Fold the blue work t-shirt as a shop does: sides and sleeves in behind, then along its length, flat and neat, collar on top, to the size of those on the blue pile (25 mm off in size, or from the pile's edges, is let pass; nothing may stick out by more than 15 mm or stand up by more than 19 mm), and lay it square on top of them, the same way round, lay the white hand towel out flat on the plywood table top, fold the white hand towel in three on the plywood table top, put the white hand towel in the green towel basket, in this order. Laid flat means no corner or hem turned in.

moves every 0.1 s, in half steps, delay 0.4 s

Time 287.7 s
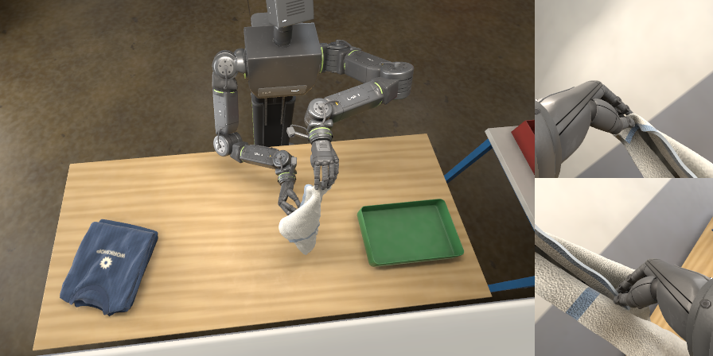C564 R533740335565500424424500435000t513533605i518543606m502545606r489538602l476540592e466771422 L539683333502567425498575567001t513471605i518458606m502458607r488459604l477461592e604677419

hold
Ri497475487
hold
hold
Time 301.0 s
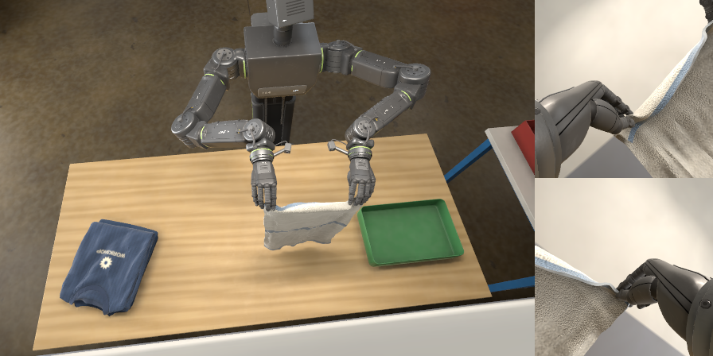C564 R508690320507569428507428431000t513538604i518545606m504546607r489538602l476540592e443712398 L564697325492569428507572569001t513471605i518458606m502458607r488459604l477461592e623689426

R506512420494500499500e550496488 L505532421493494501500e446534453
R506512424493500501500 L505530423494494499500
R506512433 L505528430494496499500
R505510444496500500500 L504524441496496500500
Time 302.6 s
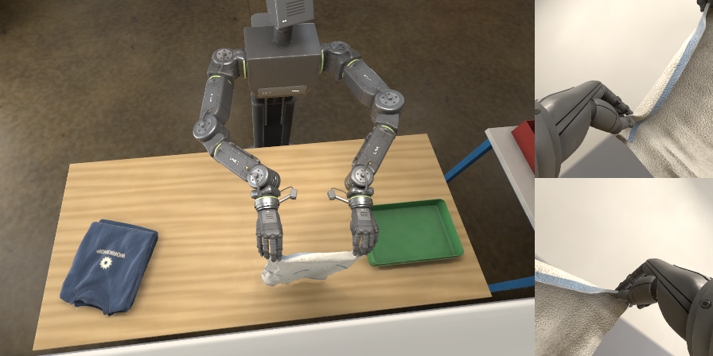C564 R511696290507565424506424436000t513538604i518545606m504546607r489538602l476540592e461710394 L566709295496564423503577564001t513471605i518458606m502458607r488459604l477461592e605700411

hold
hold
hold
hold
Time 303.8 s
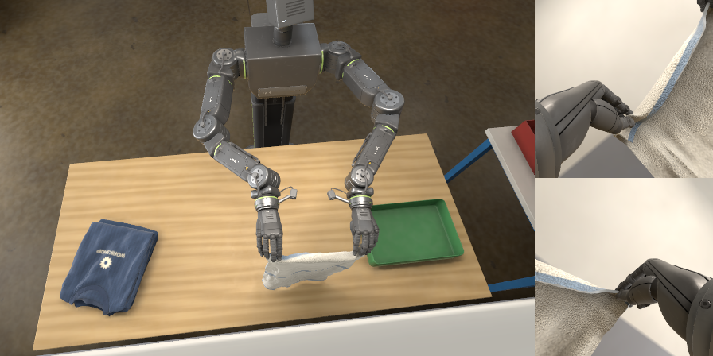C564 R511696290507565424506424436000t513538604i518545606m504546607r489538602l476540592e461710394 L566709295496564423503577564001t513471605i518458606m502458607r488459604l477461592e605700411

hold
hold
hold
hold
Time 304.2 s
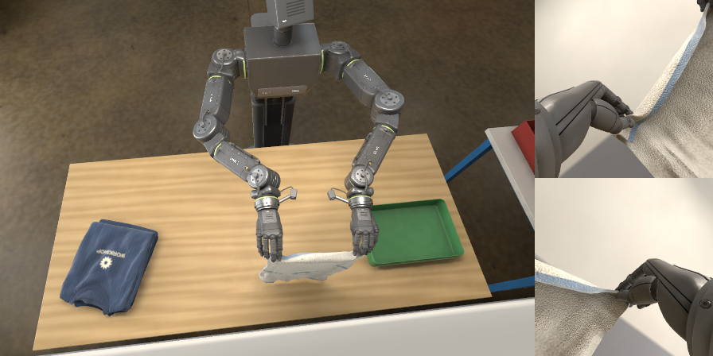C564 R511696290507565424506424436000t513538604i518545606m504546607r489538602l476540592e461710394 L566709295496564423503577564001t513471605i518458606m502458607r488459604l477461592e605700411

hold
hold
hold
hold
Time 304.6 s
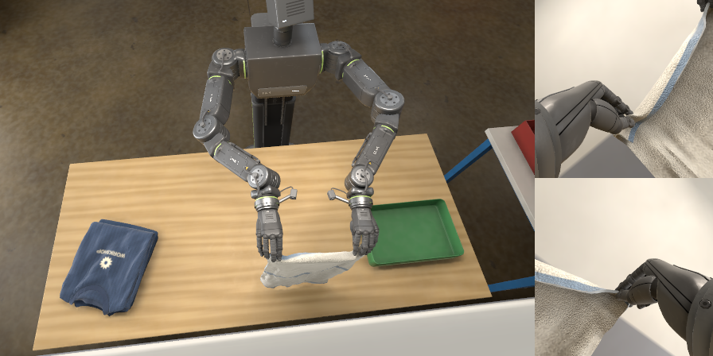C564 R511696290507565424506424436000t513538604i518545606m504546607r489538602l476540592e461710394 L566709295496564423503577564001t513471605i518458606m502458607r488459604l477461592e605700411

hold
hold
hold
hold
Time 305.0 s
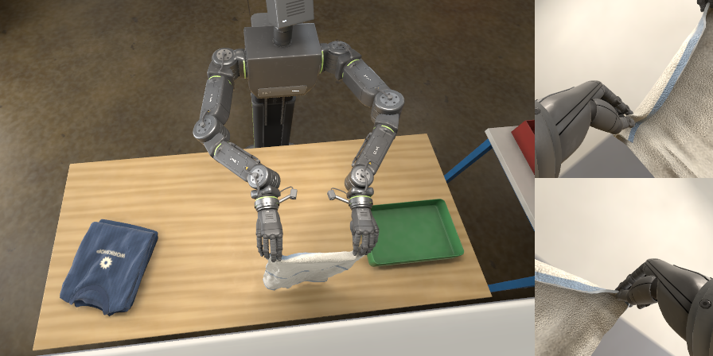C564 R511696290507565424506424436000t513538604i518545606m504546607r489538602l476540592e461710394 L566709295496564423503577564001t513471605i518458606m502458607r488459604l477461592e605700411

hold
hold
hold
hold
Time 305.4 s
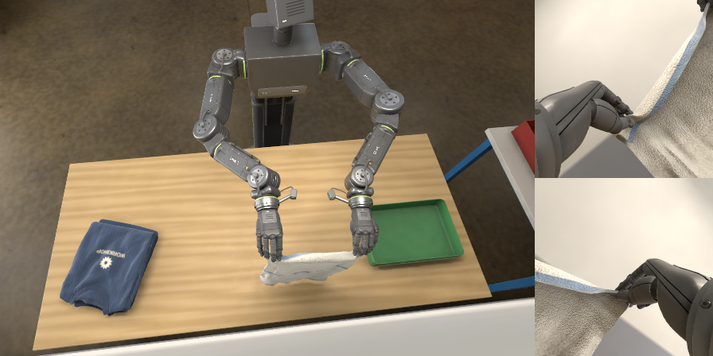C564 R511696290507565424506424436000t513538604i518545606m504546607r489538602l476540592e461710394 L566709295496564423503577564001t513471605i518458606m502458607r488459604l477461592e605700411

hold
hold
hold
hold
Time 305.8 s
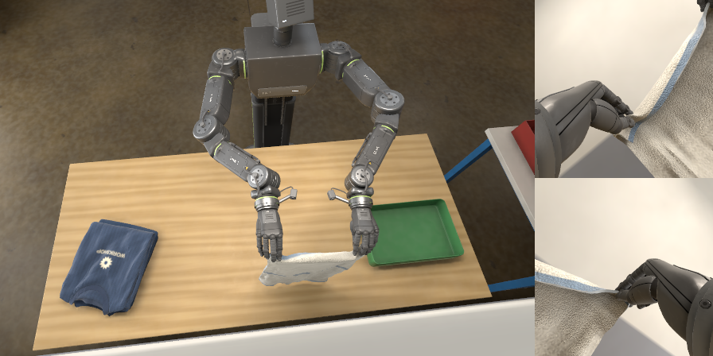C564 R511696290507565424506424436000t513538604i518545606m504546607r489538602l476540592e461710394 L566709295496564423503577564001t513471605i518458606m502458607r488459604l477461592e605700411

hold
R500512504 L498512504
R499526506 L499526506
R499538511 L499538511502500501500
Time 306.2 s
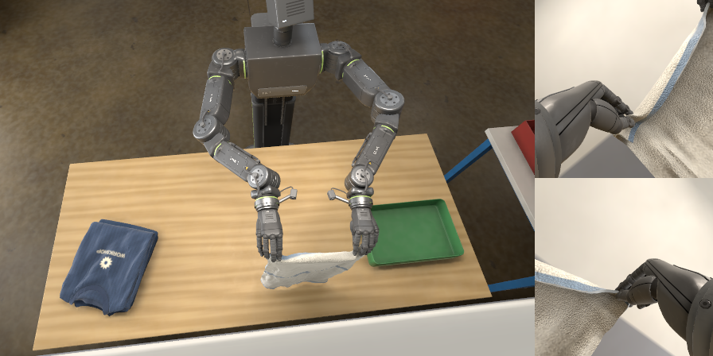C564 R511696290507565424506424436000t513538604i518545606m504546607r489538602l476540592e461710394 L566709295496564423503577564001t513471605i518458606m502458607r488459604l477461592e605700411

R497542519503500499500 L498540517504500500500
R495542531504500500500 L497542532e519510508
R494538546506500501500 L496538546505500498500e527508512
R493540560508500502500 L493540560507500499500e537508520
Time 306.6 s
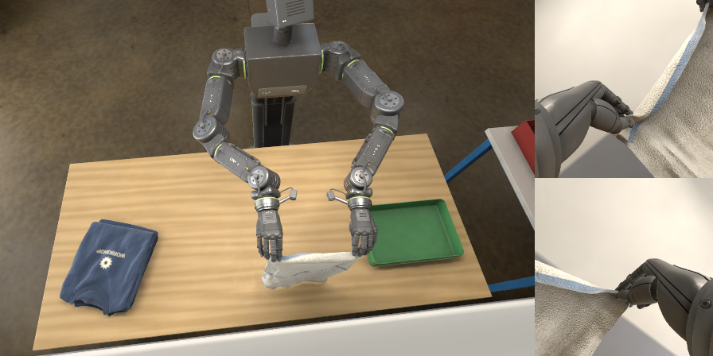C564 R511699290507564424506424436000t513538604i518545606m504546607r489538602l476540592e460713394 L566713296496564423503577564001t513471605i518458606m502458607r488459604l477461592e605702411

R492544570511500501500 L492544570512500499500
R491554577513500500500e449528516 L493554578513500500500
R490562583517500502500 L493564582516500499500
R492568584517500502500 L493570582516500499500
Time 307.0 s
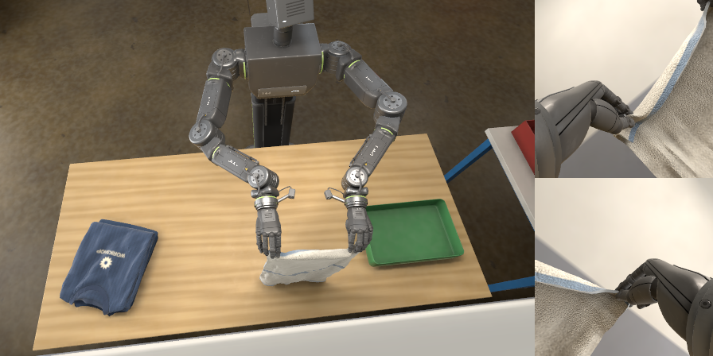C564 R511707296507567426506426434000t513538604i518545606m504546607r489538602l476540592e454718395 L566720302497567425503575567001t513471605i518458606m502458607r488459604l477461592e610704413

R491570581517500502500 L491572581516500499500
R493572578517500502500 L493570578516500499500e526518519
R492572575517498502500 L494570576516500499500e525512520
R492572575515498501500 L492570575516500499500
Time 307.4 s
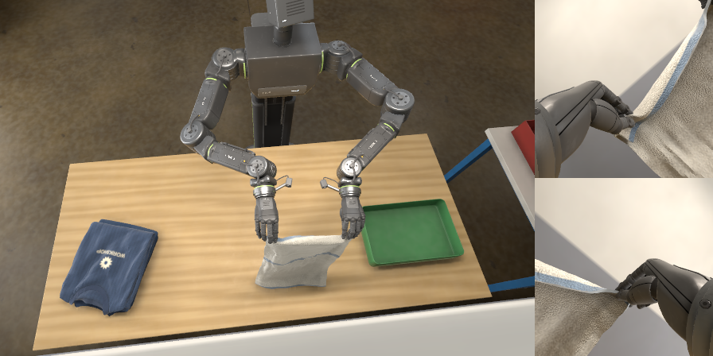C564 R509716310506572431507431428000t513538604i518545606m504546607r489538602l476540592e445724398 L564730315497572431503569572001t513471605i518458606m502458607r488459604l477461592e618706418

R492572575515500501500 L492572575516500499500
R492570575515500501500e473528522 L492570575516500499500
R492570575516500504500e473524522 L492570575514500499500
R492570575516500504500e475522521 L492570575514500499500
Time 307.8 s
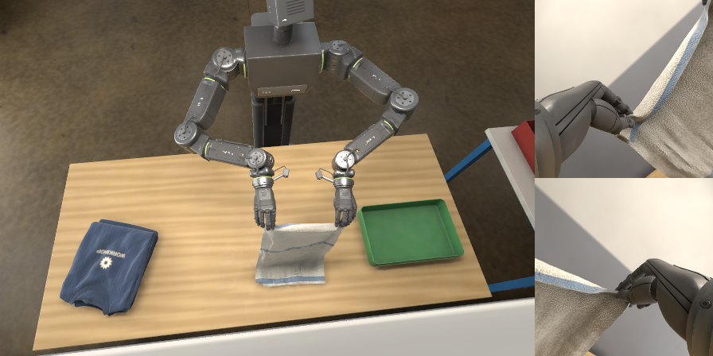C564 R508730324506579439508438422000t513539604i518545606m504546607r489538602l476540592e438730402 L563744329497579438503562579001t513471605i518458605m502458607r488459604l477461592e623709422

R494572576517500502500 L492570575514500499500
R492572575517500502500 L492570575517500498500
R494572576520500501500e480522521 L494572576519500499500
R494570576520500501500e472484510 L494572576521500500500e508520511
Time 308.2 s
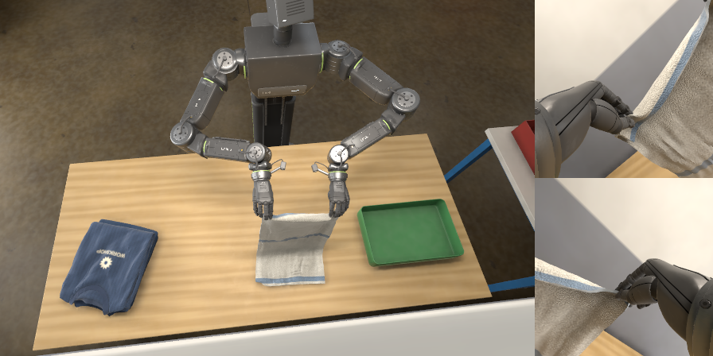C564 R507741335505583444508444417000t513539604i518545606m503546607r489538602l476540592e433735406 L562755340497583444503556583001t513471605i518458605m502458607r488459604l477461592e626714424

R494570576520500501500e471440496 L491572577521500500500e504520509
R491572577519500503500e474414489 L491572577521500500500e503522506
R489572576520500504500e483412484 L491572577521500500500e502526508
R489572576521500502500e495424484 L494572576519500499500e502526508
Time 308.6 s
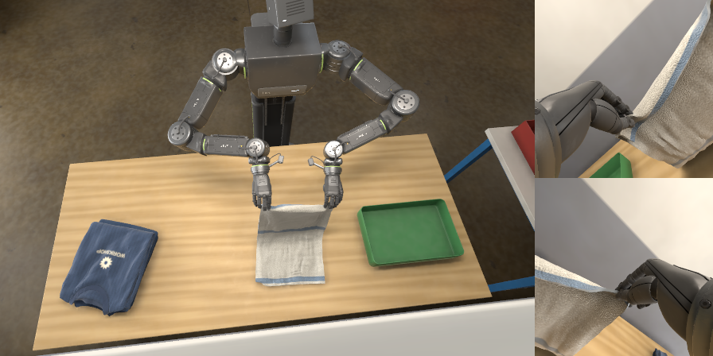C564 R506755349505589454509454412000t513539604i518545606m503546607r489538602l476540592e429738410 L561768354498589454504546589001t513472605i518458605m502458607r488459604l477461592e628718427

R489572576521502502500e504438484 L494572576519500499500
R491572577521502502500e514450482 L493572578519500499500
R489572576521502502500e518458483 L492570575521500500500
R491568572520500504500e518466483 L492564566521500500500
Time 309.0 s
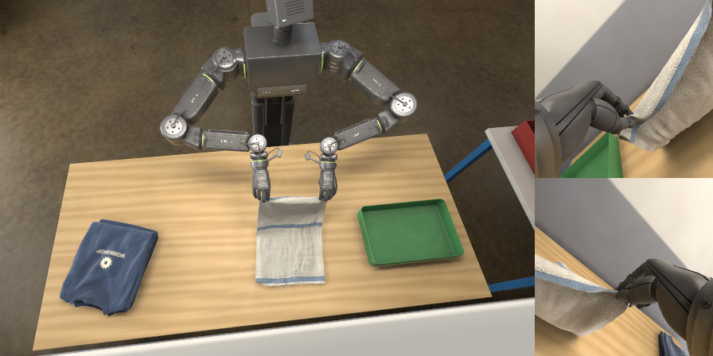C564 R505766360504593462509462408000t513539604i518545606m503546607r489538602l476540592e426725408 L560779365498593463504537593001t513472605i518458605m502458607r488459604l477461592e629722428

R491564568520500504500e522480484 L494558554519500499500
R492560566519500503500e521490486 L496552546519500499500
R493558564520500501500e522500489 L495552543519500499500
R493558564520500501500e521508491 L495550543519500499500
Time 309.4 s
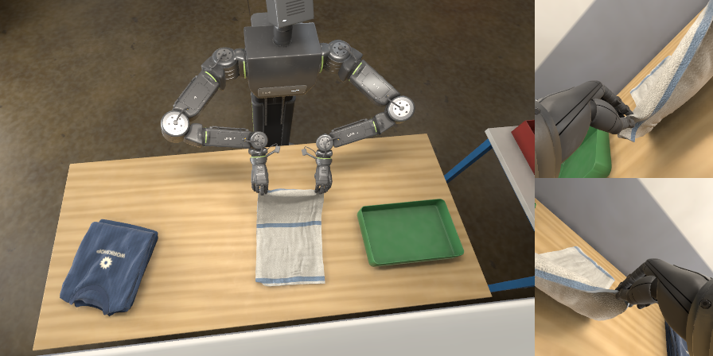C564 R503778373503596473509473404000t514539604i518546607m503546607r489538602l476540592e428717405 L558792378499596473504527596001t513472605i518458605m502458607r488459604l477461592e629727429

R495560565520500501500e519512490 L495552543519502499500
R495558565519500503500e524518490 L495550543519502499500
R495558565519500503500e520524492 L495550543519500499500
R493558564519500503500e516528495 L495550543519500499500
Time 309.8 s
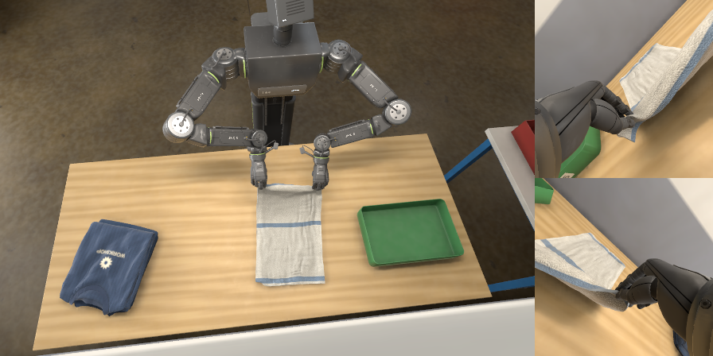C564 R502789384502599484509484402000t514540604i518546607m503546607r489538602l476540592e431717403 L558801386499599484504516599001t513472605i518459605m502458607r488459604l477461592e627731429

R493560564517500502500e512538499 L495548543518500500500
R493554560515500501500e513536500 L496540541513500500500
R493548555513500500500e514528499 L496530538509500500500
R493544551512500502500e517524498 L496524538507500499500
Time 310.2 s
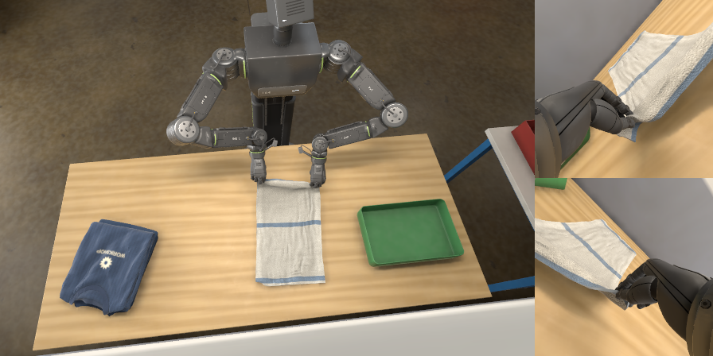C564 R501800396500600496509496401000t514540604i518546607m503546607r489538602l476540592e435721402 L557811394500600496505504600001t513472605i518459605m502458607r488459604l477461592e626734429

R494542549512500502500e517524498 L496522538
R494542549511500501500e516526499 L496520537504500500500
R495542547511500501500 L496520537504500500500
R494542549511500501500 L496520537504500500500
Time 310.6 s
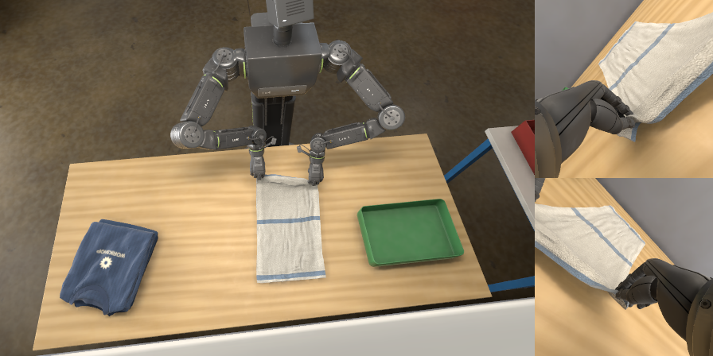C564 R500808404500600502510502400000t514540604i518546607m503546607r489538602l476540592e437726402 L556816399500600501505499600001t513472605i518459605m502458607r488459604l477461592e625738430

R495540547511500501500 L496520538505500498500
R494534545509500500500e517524502 L496518537
R496530541506500501500e529514493 L496514537504500500500
R496526537504500500500e539504487 L497514535504500500500
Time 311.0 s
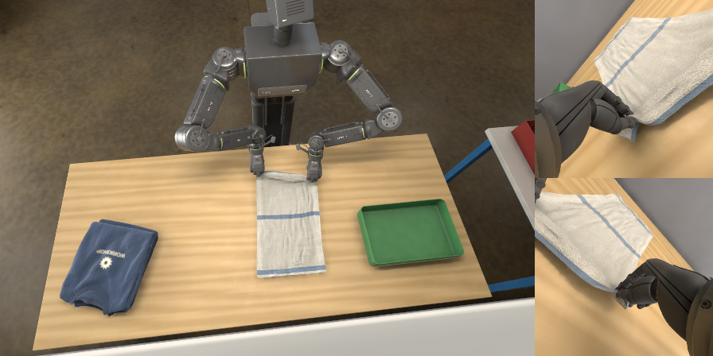C564 R500815412499600509509509401000t514540604i518546607m503546607r489538602l476540592e440732402 L556819406500600504505496600001t513472605i518459605m502458607r488459604l477461592e625741431

R497524535504500500500e541502486 L497512535504500500500
R496522534504500500500e545502488 L497514535504500500500
R496520534504500502500e542504488 L496512534504500500500
R496514525504500502500e532502492 L497508523
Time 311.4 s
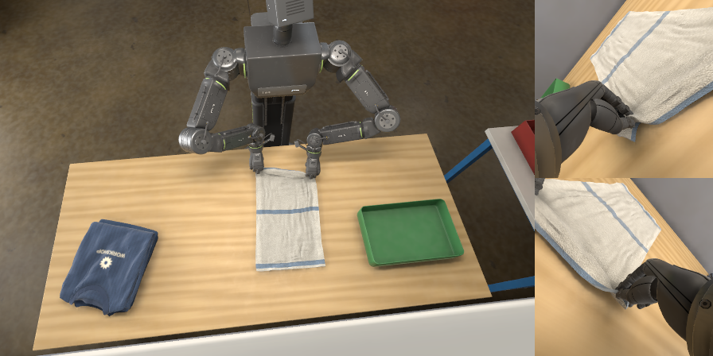C564 R499821420499599513509513401000t514540604i518546607m503546607r489538602l476540592e444735402 L555822411500600506505494600001t513472605i518459605m502458607r488459604l477461592e624743433

hold
L499502506
hold
hold
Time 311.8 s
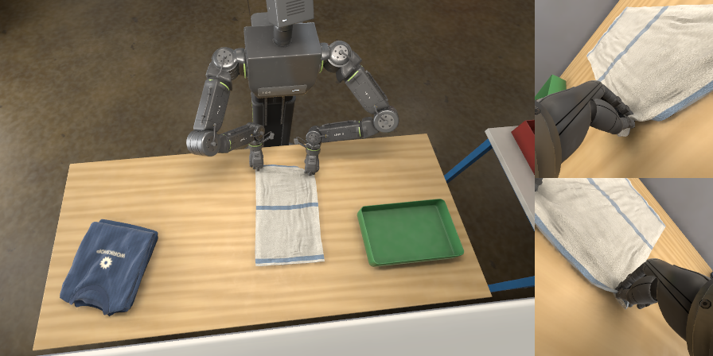C564 R499824425499599515509515402000t514540604i518546607m503547608r489538602l476540592e450736400 L555824417500600508505492600001t513472605i518459605m502458607r488459604l477461592e624745434

hold
L502486496514500499500
L503472490529500497500
L504458484540500496500
L502454483544500498500e500438466
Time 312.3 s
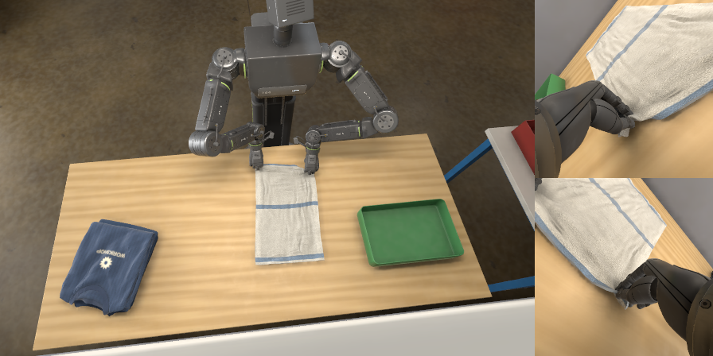C564 R498824425499599515509515402000t514540604i518546607m503547608r489538602l476540592e451736400 L555824417500600509505491600001t513472605i518459605m502458607r488459604l477461592e624746434

L501458485546500499500t506458475
L502466488546500499500
L501472489544500498500
L501474489545500497500
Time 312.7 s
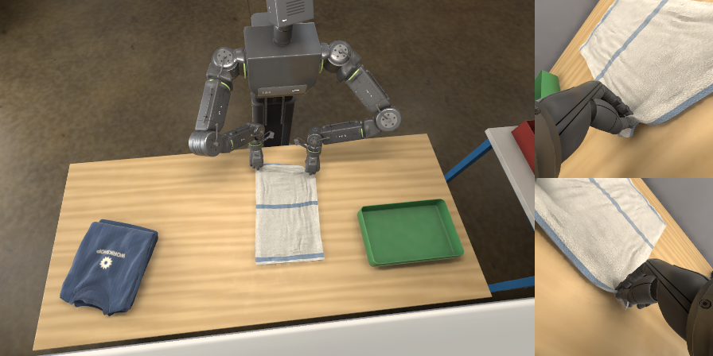C564 R498824425499599515509515402000t514540604i518546607m503547608r489538602l476540592e451736400 L555818415502595530504470595001t513472605i518459605m502458606r488459604l477461592e625739430

L501476489545500497500
L501476489542500497500
L501482494530500500500
L502488496516500499500
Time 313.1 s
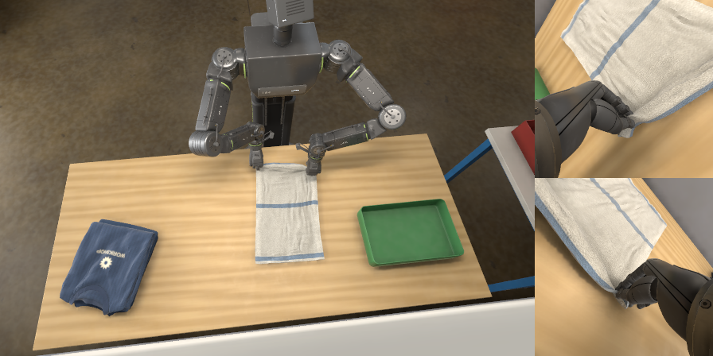C564 R499824425499599515509515402000t514540604i519546607m503547608r489538602l476540592e451736400 L555814414502586551504449586001t513472605i518459605m502459606r488459604l477461592e623732425

hold
hold
hold
R496502503 L504514502
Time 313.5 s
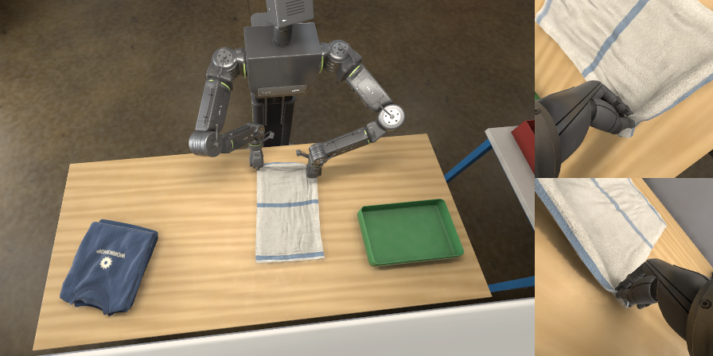C564 R499824425499599515509515402000t514540604i519546607m503547608r489538602l476540592e451736400 L555811413502575566503434575001t513472605i518459605m502459606r489459603l477461592e621729423

Re486506506 L504528502e493510496
R496502503502500501500e479510509 L504540502e488516496
R496504503e474512511 L504544502498500499500
R496504503502500501500e476512510 L502548505489500499500
R497504501502500501500e478512511 L502550508479500500500
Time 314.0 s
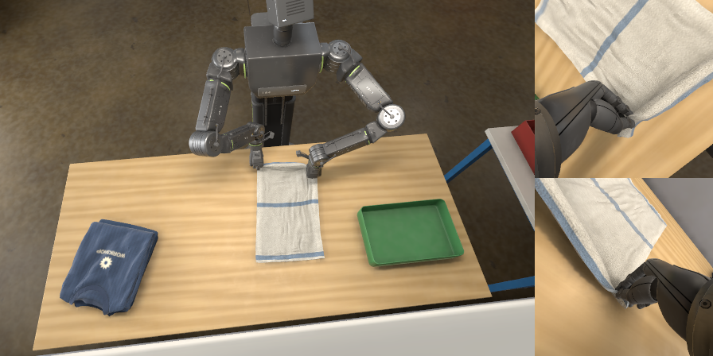C564 R499824425499599515509515402000t514540604i519546607m503547608r489538602l476540592e451736400 L555812414503574567503433574001t513472605i518459605m502459606r489459603l477461592e620730422

Re476510510 L501540512468500501500
R499502502502500501500 L501526512461500502500
R498504504 L500516513456500502500
R496506503502500501500 L500512513454500501500
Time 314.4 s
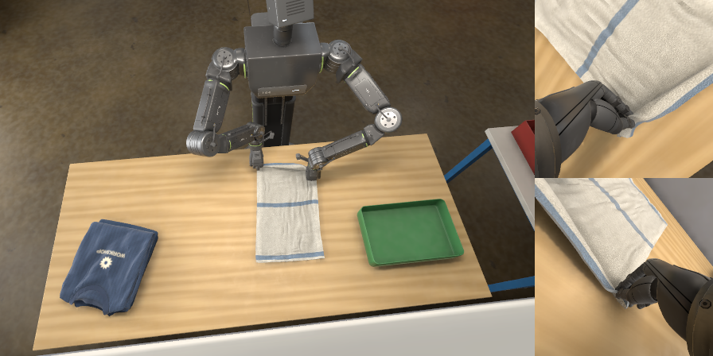C564 R499825425499599516509516402000t514540604i519546607m503547608r489538602l476540592e447738402 L556819414503576565503435576001t513472605i518459605m502459606r489459603l477461592e619734423

R496506503504500502500 L500508513454500501500
R496506503 L500506513456500502500
R498508504 L500506513456500502500
R498508504502500501500 L501506512458500503500e508530527
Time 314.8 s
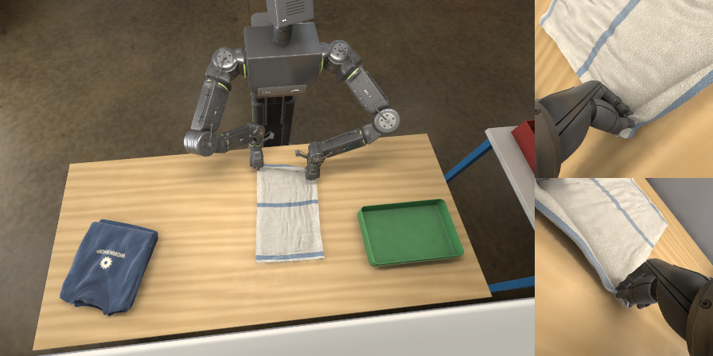C564 R499825425499599517510517402000t514540604i519546607m503547608r489538602l476540592e445739403 L556824415502590545504455589001t513472605i518459605m502458607r488459604l477461592e621738426

L502504510470500502500
R496508503 L501504507
R496508503502500501500
hold
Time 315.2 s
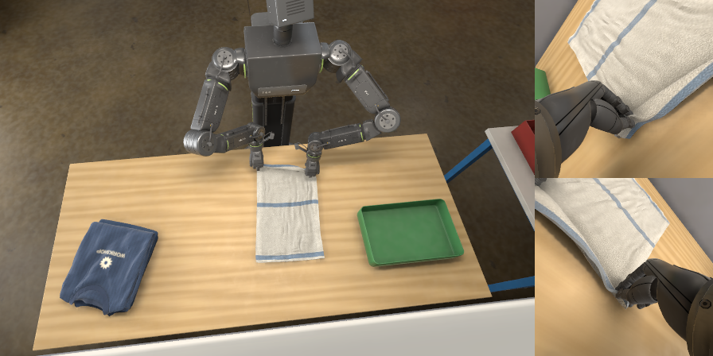C564 R499825425498598518509518402000t514540604i519546607m503547608r489538602l476540592e445739402 L555825416501597524504476597001t513472605i518459605m502458607r488459604l477461592e624743431

hold
R497508505502500501500t505534477i497475488m501484491r500501500 L501504507494500499500t506459477i496523487r501503498l500499500
Rt502522487i498484493m500492494r499507501l498506501 L501504512488500501500t503470486i498512494m502505496r500496500l497493501
R496506507504500502500t500495499i500503499m500509499r498521502l498516501 L500504513484500501500t501495497i500491500m500485501r499485501l497482502
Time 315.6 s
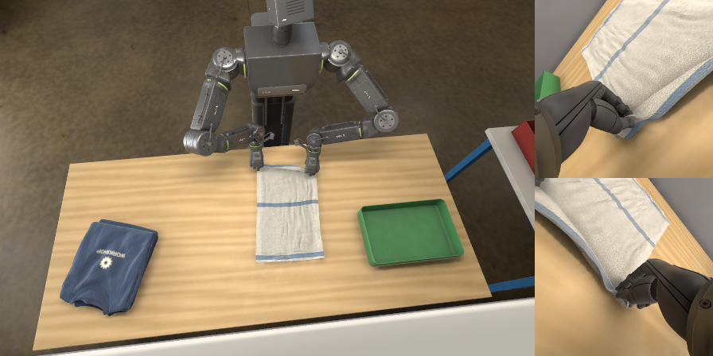C564 R499825425498598519509519402000t514540604i519546607m503547608r489538602l476540592e445739402 L555825416500599515505485599001t513472605i518459605m502458607r488459604l477461592e624744433

R495506509t499475501i500517499m501515498r498526501l500525500 L499504515484500501500t500516500i500474501m500476499r500479499l500473500
R495504509504500500500t500471501i500518499m501519499r501517499 L499506515t499521500i500477500m500480498r501481498
R495502509504500500500t501475499i499520498m501517498r502507498 L500504513491500500500t499523499i498476498m501484497r502489498
R497502505t500490499i499517498m501514499r502504498l502506499 L501504512t500509499i498481498m501490498r501492499l502494499
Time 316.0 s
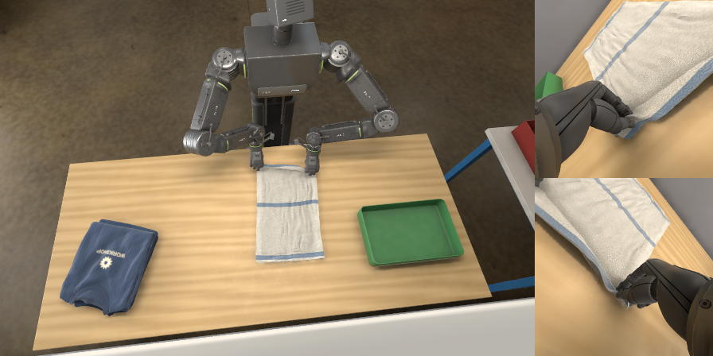C564 R499825426498598519509519402000t512540603i518547607m502548607r488546604l475546593e445739402 L555825417500600510505490599004t513471605i519456606m503453607r488453604l474453593e624745434

R497502505504500502500t500498500i499514499m501510500l501503499 L501504512496500500500t500501500i498484498m500497500
R497502505504500502500t500502501i499511500m500507501r500503500 L500504509i498489499
R499502506504500500500 L501502512496498500500t500498500m500503501e502512513
R499502506504500500500t500501500i499506501m500503501 L501502512i499497501e504516518
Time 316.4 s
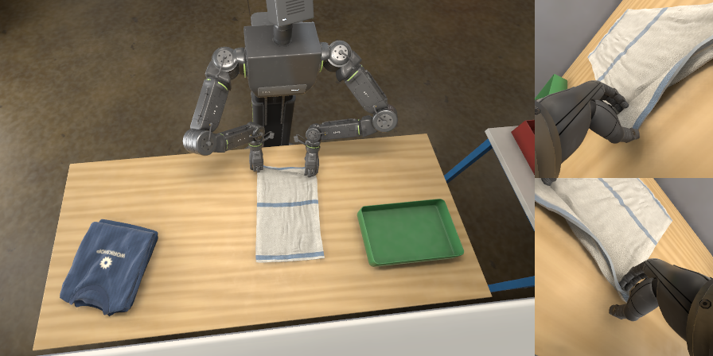C564 R498825427498598521510521403041t513511604i518564604m504566604r489563602l476566592e445739403 L555826419500600504505496600048t512492604i518432604m504431604r489434602l476432592e624747436

R499502506504500500500m500502502 L500502513496498500500i500500501m500504500e506518523
R498502508506500501500i500503502m500500502 L501502512i501502502m500504500e505518525
R498502508i500502502m500498502 L500504513i501504501e506516523
R498504508506502501500i500500501m500497501 L499502515i501504501m500504499e505514521
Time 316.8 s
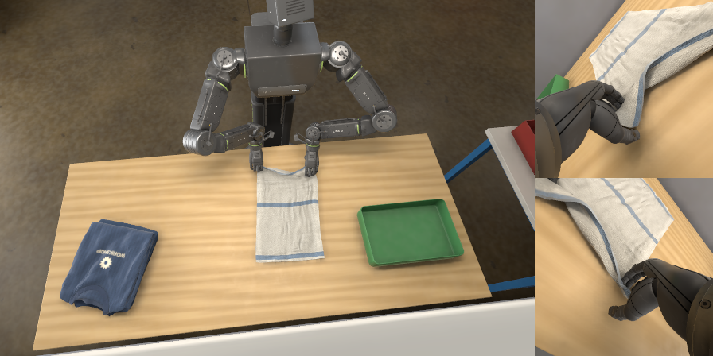C564 R498825428498597523510523403045t513513605i517570604m504571604r489566602l477568592e445739403 L555826421500600502504498600050t512489604i516424604m504429606r489431602l477430592e625749437

R496504507i501499501m500496501 L500502518504500500500i501505501e506510519
R496504507i501497501m500496500 L500502518507500499500i501506501e504506514
R496502507506500501500i501496501 L501500519510500498500i501506501m500503500
R497492505i500496500m500497500 L499494522514500499500i500507500
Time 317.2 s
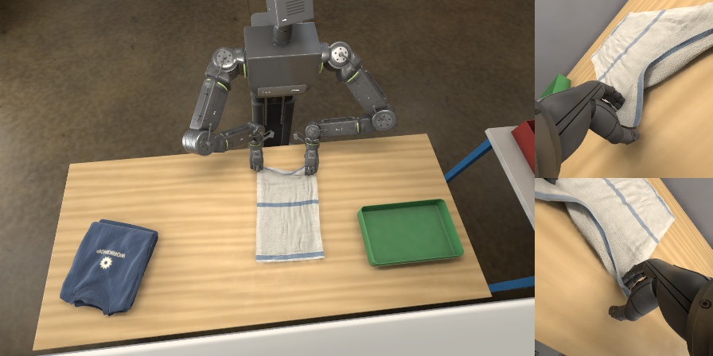C564 R498824429498597525510525404045t513513604i517572605m504570606r489566602l477568592e444738403 L555826422500600500504500600048t512489604i517426605m504431605r489431602l477430592e626752441

R499480502i500496500 L499486524519500499500i500507500
R499466493502500501500i499497500 L498472517516500499500
R500456482m500500499 L500458504m500498500
R501450478498500499500 L501450494505500498500i499501500
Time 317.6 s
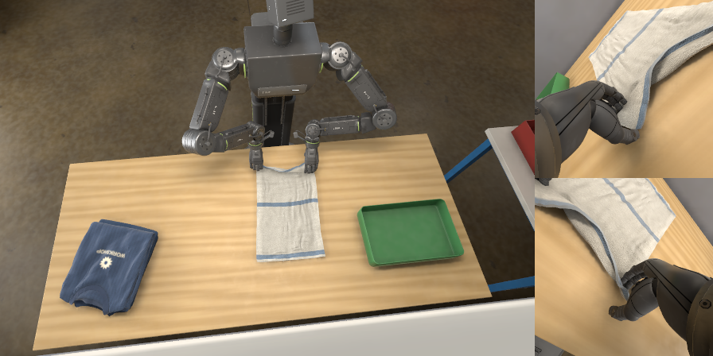C564 R498824429498596527509527404042t513513604i518568606m504566606r489566602l477568592e444738403 L555825425500600505504495600045t512489604i518430606m504434605r489431602l477430592e627752443

R499450477 L501448489i500498500e509468480
R499450477497500501500 L499448488503500499500m500499500e500448453
R499454477497500501500 L501450489i500498500e493432437
R499466484 L500464491e493444449
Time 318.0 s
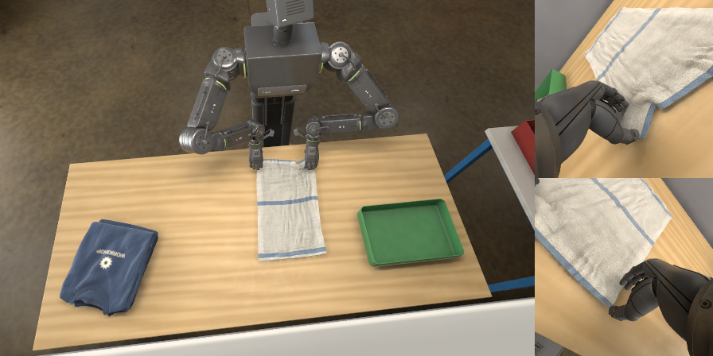C564 R498816427498596527509527404040t513513604i517565606m504565605r489566602l477568592e442733402 L555818426501599512504488599043t512489604i518435606m504433605r489431602l477430592e628749442

L502480496i500499500e494468472
hold
hold
hold
